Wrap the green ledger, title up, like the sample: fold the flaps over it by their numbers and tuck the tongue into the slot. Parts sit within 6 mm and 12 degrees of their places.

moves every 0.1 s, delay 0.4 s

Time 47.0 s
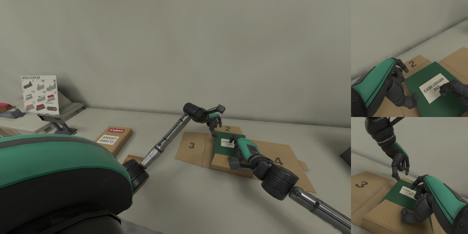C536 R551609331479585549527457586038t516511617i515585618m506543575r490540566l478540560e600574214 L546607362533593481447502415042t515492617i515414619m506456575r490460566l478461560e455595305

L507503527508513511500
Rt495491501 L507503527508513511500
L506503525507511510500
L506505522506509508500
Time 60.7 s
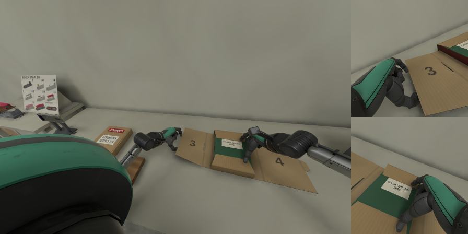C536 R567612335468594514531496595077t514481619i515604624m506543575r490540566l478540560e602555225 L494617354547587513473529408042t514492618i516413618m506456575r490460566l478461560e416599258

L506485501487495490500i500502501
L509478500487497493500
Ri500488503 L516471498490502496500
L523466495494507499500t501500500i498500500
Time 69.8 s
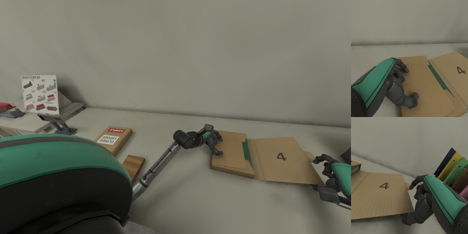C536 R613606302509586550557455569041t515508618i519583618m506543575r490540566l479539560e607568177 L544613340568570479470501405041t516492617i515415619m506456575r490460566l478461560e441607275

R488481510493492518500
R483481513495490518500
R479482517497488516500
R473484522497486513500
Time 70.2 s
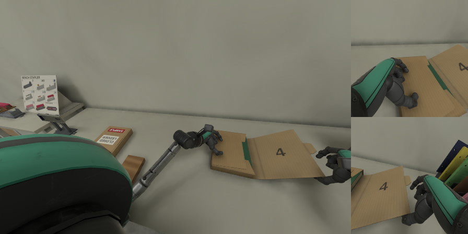C536 R610598304487592537563478575041t515508617i515585619m506543575r490540566l479539560e610562183 L544613340568570479470500405041t515492617i515415618m506456575r490460566l478461560e441607275

R467487527498485510500
R461490533498485507500e495500541
R458494538499487503500e492500546 Lt494501501
R457502540499489500500t501499501e488502547
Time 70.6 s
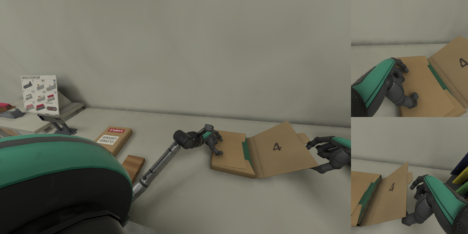C536 R600591310462588528552496585041t515509617i515585618m506543575r490540566l479539560e611560191 L544613340568570479470500405041t515492617i515414618m506456575r490460566l478461560e441607275

R459511538499491499500e485506544 Li500499500
R464518531500495498500e485507535
R470521523500499498500 Lt494502500
R482515512
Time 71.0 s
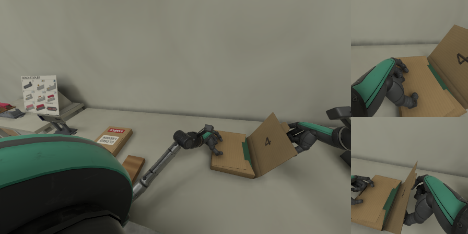C536 R583588324453586518535500594041t515508617i515585618m506543575r490540566l479539560e608560209 L544613340568570479470500405041t515491617i515414618m506456575r490460566l478461560e441607275

Lt493502500
Rt500501500
R501501500500500500500
hold
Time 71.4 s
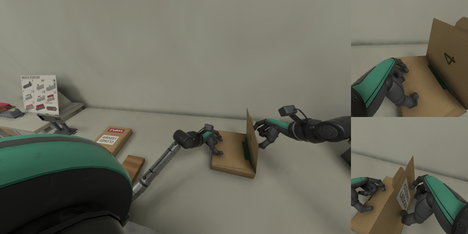C536 R571595333454587515530500595042t515508618i515585618m506543575r490540566l479539560e603563220 L544613340568570479470500405041t516492617i515415618m506456575r490460566l478461560e441607275

hold
Rt500500499
hold
hold
R501501501 Lt493502500
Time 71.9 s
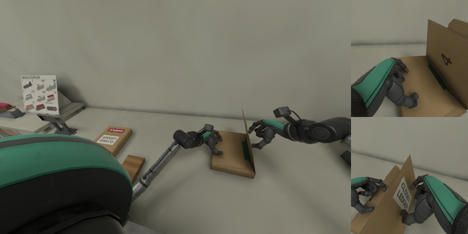C536 R571595333454587515531500595041t515508618i515585618m506543575r490540566l479539560e603563220 L544613340568570479470500405041t515492617i515414618m506456575r490460566l478461560e441607275

hold
hold
R500501501
hold
R498504502t501500501
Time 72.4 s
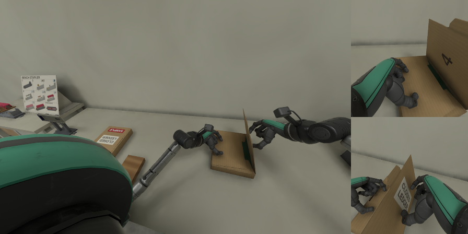C536 R571595333454587515531500595041t515508617i515585618m506543575r490540566l479539560e603563220 L544613340568570479470500405041t515492617i515414618m506456575r490460566l478461560e441607275

R496509502 Lt492502500
R493515503500500501500 Li499500499
R490519504501500503500t501499500
R489519504501500503500 L500504499501500501500i499500500
R489517504501500503500 L499498497
R491511504 L498494496502497500500
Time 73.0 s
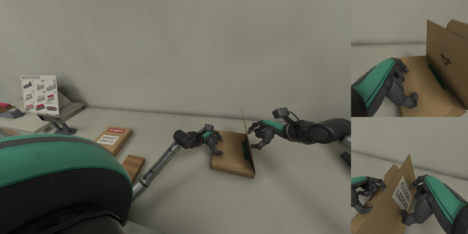C536 R570597334454587515531500595041t515508617i515585618m506543575r490540566l479539560e602564220 L544613340568570479470500405041t515492617i515414618m506456575r490460566l478461560e441607275

R494507502t499500500 L495492496504492499500
R497502501t499501500 L492492496505488499500t498502500i501500500
R498501500 L490494496506484499500t500502500e498503473
R498501500 L489495496507482498500t501501500e492500476
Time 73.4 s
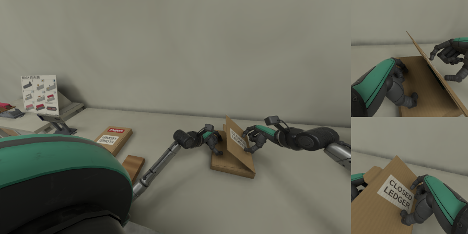C536 R565604335450585516530500595042t516508617i515585618m506543575r490540566l479539560e599568221 L543612339568571479470500405041t512491617i514414618m506456575r490460566l478461560e440608274

R498502501 L488495496509482498500t505499500e489498478
R497502501 L488495495510483498500t505498500e490498478
R498502501t501500500 L487495494512483499500e491498479
R498502501 L487495493513484500500t502499500e492497478
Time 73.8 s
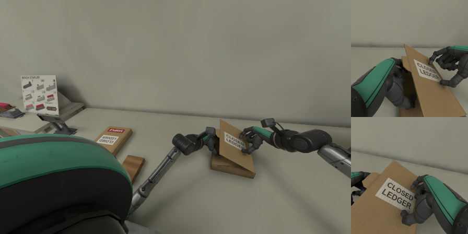C536 R564605336450585516530500595041t514508617i515585618m506543575r490540566l479539560e599568221 L540610338571570497488507401043t509494617i515414618m506456575r490460566l478461560e440609264

R497502501t502500500 L487495492513485500500t501500500e495497478
R496503501 L489496494511488500500e497497483
R496505501 L493498496507492500500e497499492
R496505502 L497499499503496500500e498499500
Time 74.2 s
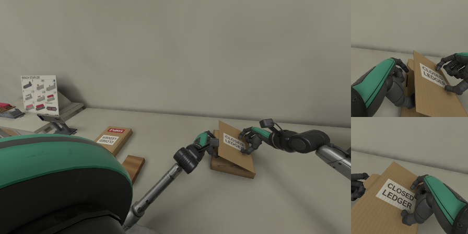C536 R564606336450585516530500595041t514509617i515585618m506543575r490540566l479539560e598569222 L535608337570567525513522403042t514492617i515414618m506456575r490460566l478461560e436608256

R495507502
R495506501t501499501
hold
hold
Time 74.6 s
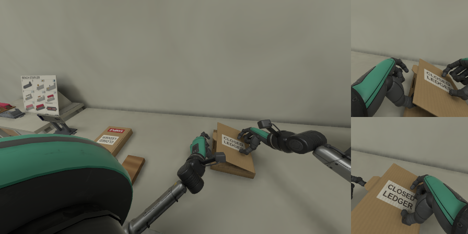C536 R563607336450585516530500595041t515509617i515585618m506543575r490540566l479539560e598569222 L531606335565563543526535410041t515492617i515414618m506456575r490460566l478461560e434607251

R497505501t501498501 L500499500500500500500t502500500
hold
Lt503500500
L501499501501503501500
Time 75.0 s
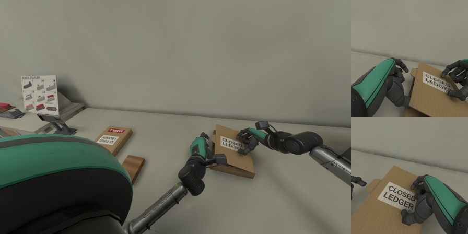C536 R562608337450585516530500595040t515509617i515586618m506543575r490540566l479539560e597570223 L531606335565563543526535410041t513492617i515414618m506456575r490460566l478461560e434607252

R497504500501501500500 L502498501505509502500t504501500
Rt501498501 L503498501505515502500
R498503500 L504499501502517502500
R498502500 L504500502497516501500
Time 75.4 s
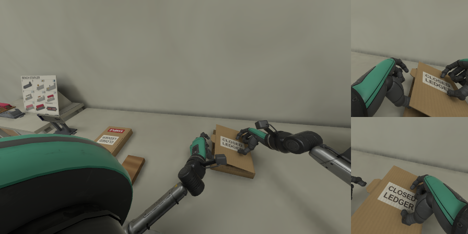C536 R562608337450585515530500595041t515509617i515585618m506543575r490540566l479539560e597570223 L531606335565562544526536410041t513491617i515414618m506456575r490460566l478461560e433607252

Rt502497500 L504502503492514500500
L502503504487509500500
L500504504483504500500e493491531
L501505503481502501500e497492528
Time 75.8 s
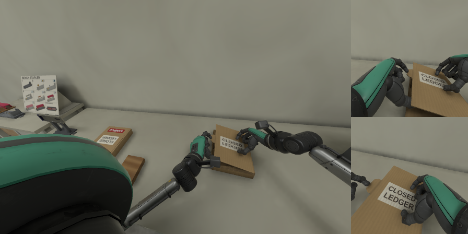C536 R562607337450585516530500595041t515509617i515585618m506543575r490540566l479539560e597570222 L533606335571562533507541409042t516492617i515414618m506456575r490460566l478461560e424603263

Rt500499500 L502507502481504502500e497490530
L503506502483508502500
L505506501485512502500i499501501
Rt500501501 L503502501490513503500
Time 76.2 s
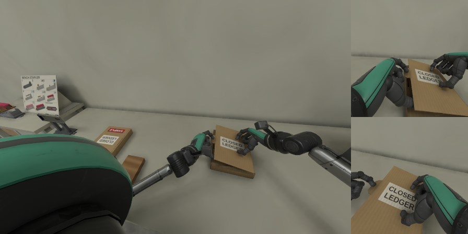C536 R561608337450585516530500595042t516507617i515585618m506543575r490540566l479539560e598570222 L534607336574566513497523403042t515492617i516414618m506456575r490460566l478461560e420599275

Rt499501501 L497501500496512504500t502499500i500502501
L491500499501510505500
R499502500t498501500 L487500499503509507500t500499500
Rt498501500 L487500501501508507500t499500500
